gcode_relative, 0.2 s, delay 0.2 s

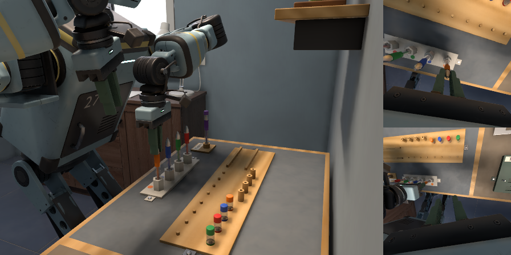R 357 -278 283, 0 25 -97, 24 -94 -24, 26. L 343 -101 122, 0 0 -100, 5 -100 0, 13. Base. Camera 742 -757 414, -39 87 -30, 92 40 -2

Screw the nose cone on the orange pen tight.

T2 G91 G1 X-0.2 Y0.4 Z-0.3 A0.0 B0.0 C-23.9 S0.0
